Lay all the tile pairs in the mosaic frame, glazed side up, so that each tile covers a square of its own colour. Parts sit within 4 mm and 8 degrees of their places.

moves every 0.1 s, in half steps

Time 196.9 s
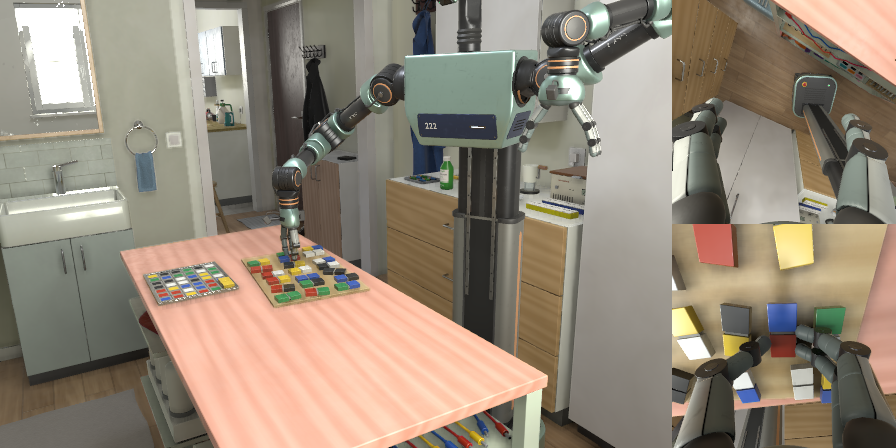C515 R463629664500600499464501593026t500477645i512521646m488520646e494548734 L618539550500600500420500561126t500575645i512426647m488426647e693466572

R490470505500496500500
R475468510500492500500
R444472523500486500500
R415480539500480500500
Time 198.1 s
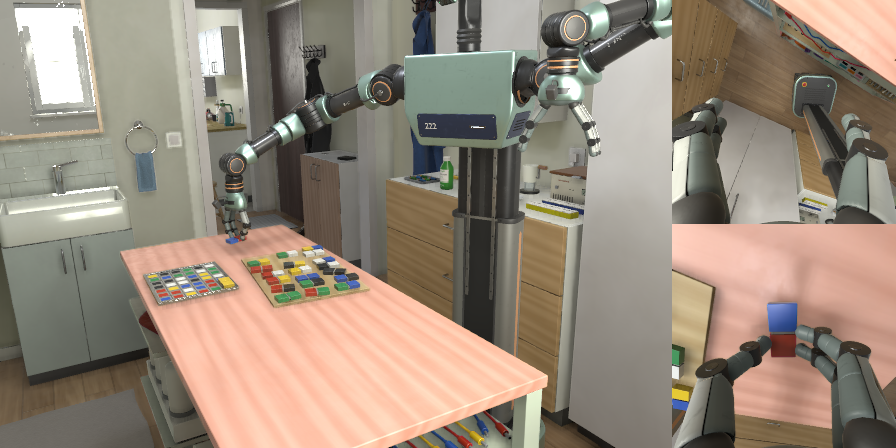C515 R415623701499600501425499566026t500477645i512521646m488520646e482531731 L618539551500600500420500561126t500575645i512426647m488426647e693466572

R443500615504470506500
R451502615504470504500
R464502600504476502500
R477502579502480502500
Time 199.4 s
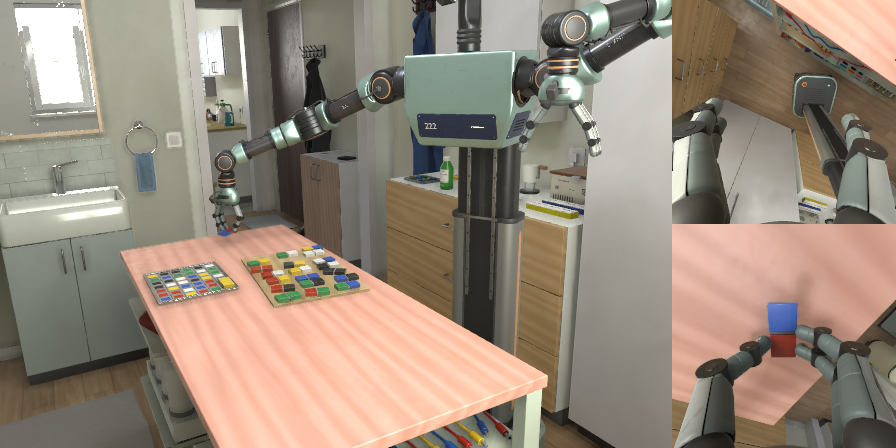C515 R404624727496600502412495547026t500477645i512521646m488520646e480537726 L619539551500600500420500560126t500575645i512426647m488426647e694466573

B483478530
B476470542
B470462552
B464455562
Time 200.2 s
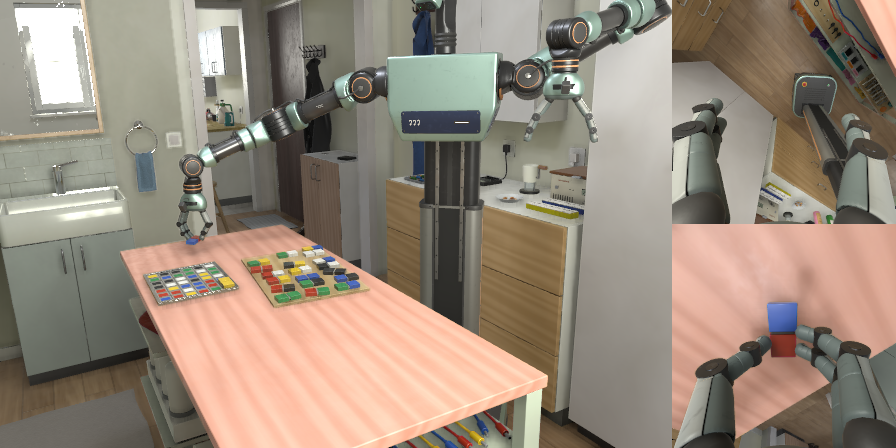C515 R378623701495600501401495516026t500477645i512521646m488520646e451537724 L638539602500600500405500532126t500575645i512426647m488426647e702466647

B461448572
B463450568
B466455563
R502498500 B470463552
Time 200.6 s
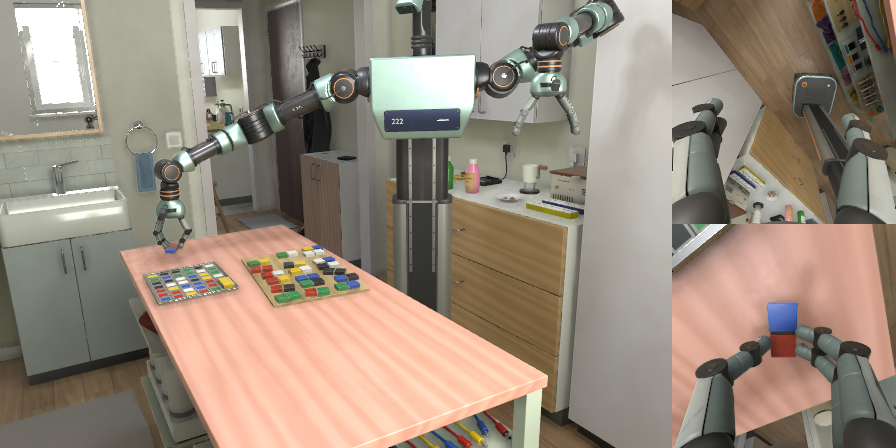C515 R366624681495600500400495496026t500477645i512521646m488520646e433537718 L640539636500600500401500512126t500575645i512426647m488426647e695466692

B476470543
B482477532
B489486519
B496495510
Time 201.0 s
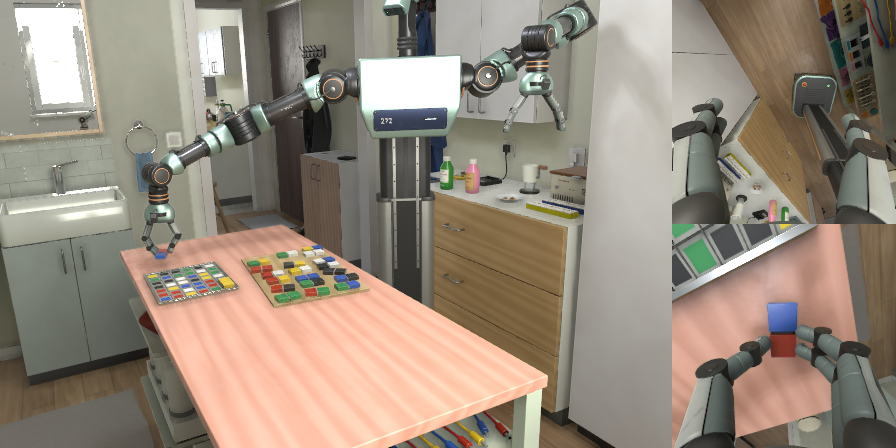C515 R362624670496600499401495486026t500477645i512521646m488520646e425536714 L639539653500600500400500502126t500575645i512426647m488426647e688466714

B502497513
B505494528
B507489545
B509486559
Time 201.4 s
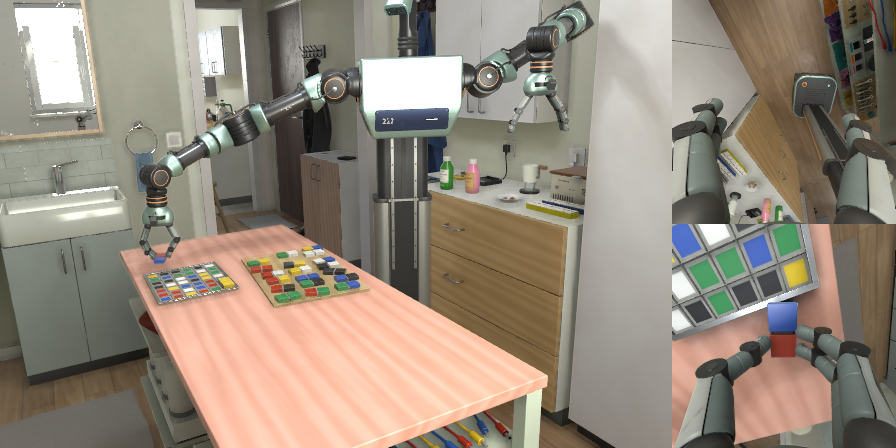C515 R366623653495600499402495479026t500477645i512521646m488520646e425536702 L644539657500600500400500495126t500575645i512426647m488426647e687465722

B510485565
B510484568
B509485563
B507488553
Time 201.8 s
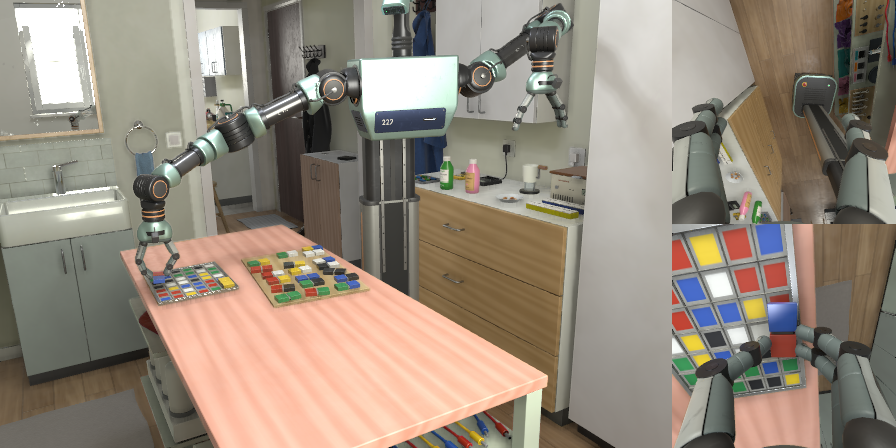C515 R377624614496600498408495461026t500477645i512521646m488520646e426537673 L649539670500600500403500476126t500575645i512426647m488426647e680466742

B506492539
B503496521
hold
hold
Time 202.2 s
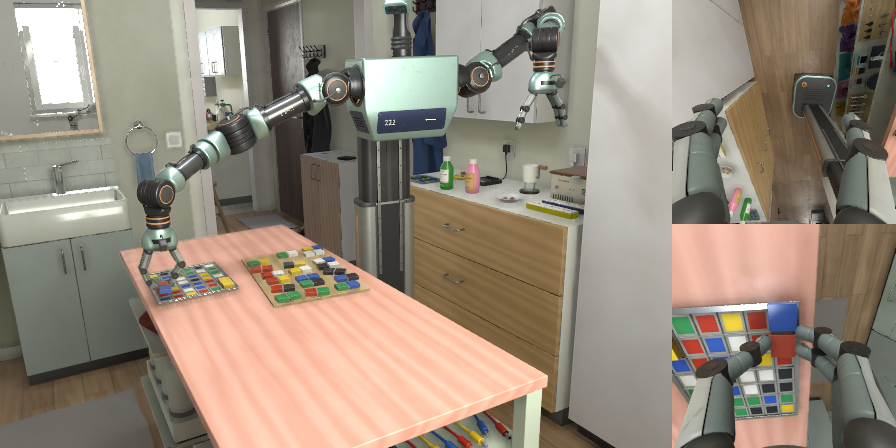C515 R385624599496600498411495454026t500477645i512521646m488520646e429536662 L652539675500600500405500469126t500575645i512426647m488426647e677466750

hold
hold
hold
R500498502
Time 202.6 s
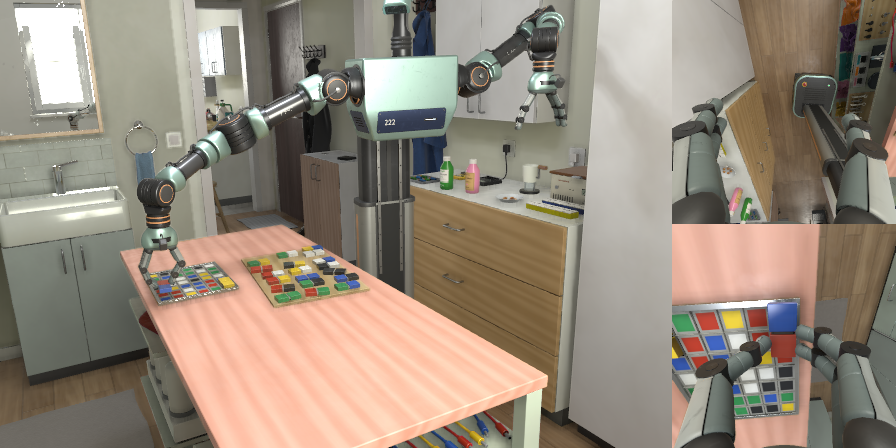C515 R385624599496600498411495454026t500477645i512521646m488520646e429537662 L652539675500600500405500469126t500575645i512426647m488426647e677465749

R497498508
R493496514
R493500514
R493506512
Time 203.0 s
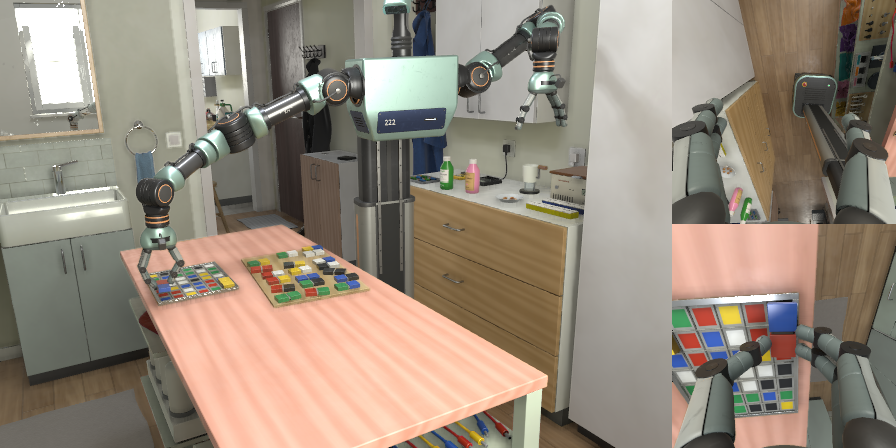C515 R383624601496600498411495454026t500477645i512521646m488520646e428536663 L652539675500600500405500469126t500575645i512426647m488426647e677466749

R497516508
R500522504
R502522502
R502514502
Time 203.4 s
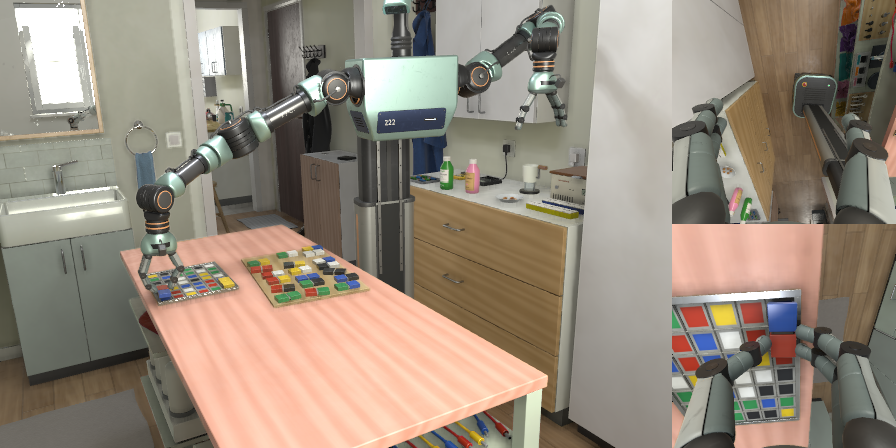C515 R383629602496600498411495454026t500477645i512521646m488520646e431540661 L651539675500600500405500469126t500575645i512426647m488426647e677466749

R502506502
hold
hold
hold
